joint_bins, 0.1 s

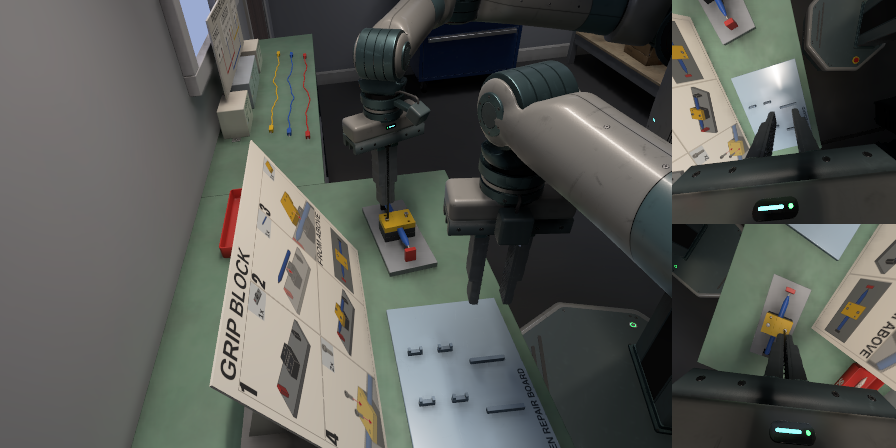R joints 99 1 -93 80 100 -88 131, 597 114 103, 0 1 -100, 80 60 0, 3. L joints 116 71 -102 131 -75 94 -22, 427 362 142, 0 0 -100, -99 -15 0, 30. Torso joints 603. Base. Camera 498 778 597, 22 -74 -64, -97 -21 -9

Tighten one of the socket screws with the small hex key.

128 128 128 129 128 128 143 1 128 128 128 128 128 128 128 60 128 128 128 128
